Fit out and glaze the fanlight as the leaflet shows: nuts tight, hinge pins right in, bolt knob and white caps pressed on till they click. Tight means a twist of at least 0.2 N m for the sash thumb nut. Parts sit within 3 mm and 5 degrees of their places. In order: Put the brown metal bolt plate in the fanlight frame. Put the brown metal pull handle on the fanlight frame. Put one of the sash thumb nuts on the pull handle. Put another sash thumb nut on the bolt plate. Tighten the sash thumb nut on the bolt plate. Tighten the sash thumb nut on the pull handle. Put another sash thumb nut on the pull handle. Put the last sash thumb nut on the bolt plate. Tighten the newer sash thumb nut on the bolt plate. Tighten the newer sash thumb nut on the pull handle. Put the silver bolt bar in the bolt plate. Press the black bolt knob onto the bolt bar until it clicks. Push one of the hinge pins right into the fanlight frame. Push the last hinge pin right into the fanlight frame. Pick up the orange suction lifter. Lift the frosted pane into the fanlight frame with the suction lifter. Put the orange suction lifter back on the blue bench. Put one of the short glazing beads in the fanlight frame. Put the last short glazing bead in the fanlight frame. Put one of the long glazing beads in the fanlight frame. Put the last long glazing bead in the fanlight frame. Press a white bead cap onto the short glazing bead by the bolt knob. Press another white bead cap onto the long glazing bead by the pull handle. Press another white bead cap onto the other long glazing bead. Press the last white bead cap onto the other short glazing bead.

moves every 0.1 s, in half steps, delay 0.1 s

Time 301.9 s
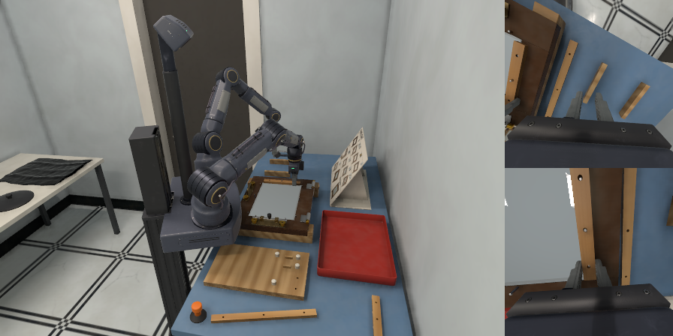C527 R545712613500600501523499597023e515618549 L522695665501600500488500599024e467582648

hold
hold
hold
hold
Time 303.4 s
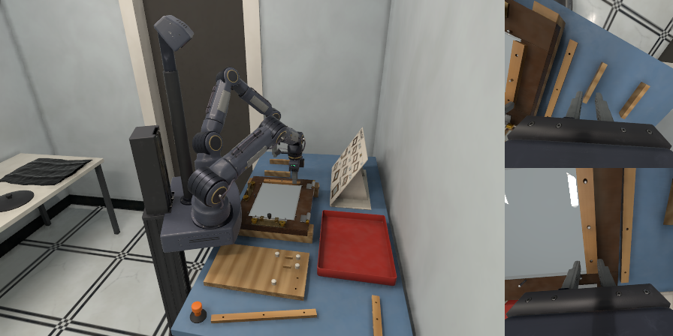C527 R546706609500600500520500598031e516611545 L522695665501600500488500599024e467582648

R526484401500474500500
R527494393500472500500
R528498391500472500500
R530498391500472500500e528478417
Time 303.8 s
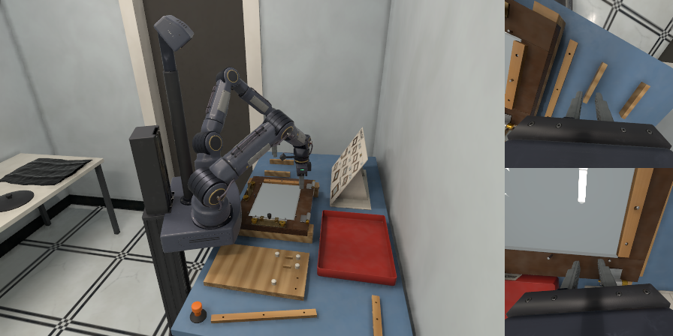C527 R552704587501600501500499600038e521602529 L522695665501600500488500599024e467582648

R529498393498472500500e523484419
R529498393498472500500
R528498391500472500500
R527498393500474500500
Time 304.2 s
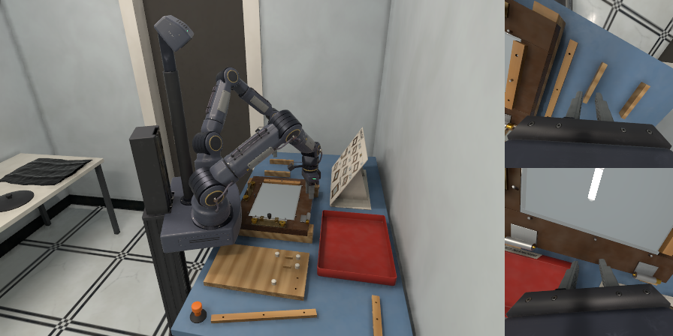C527 R558704565501600501480500598038e525598511 L522695665501600500488500599024e467582648

R527498393500474500500
R529498393498472502500
R529500393498472500500
R527500395500474500500
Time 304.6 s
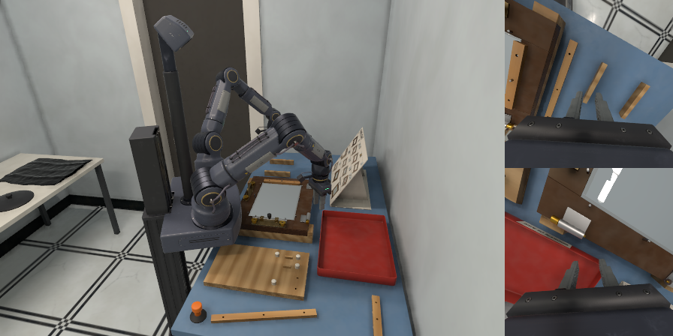C527 R565704543500600500460500592038e526596495 L522695665501600500488500599024e467582648

R528498391500474500500e499506421
R529498393500472500500
R530500389498472500500
R530500389498472500500
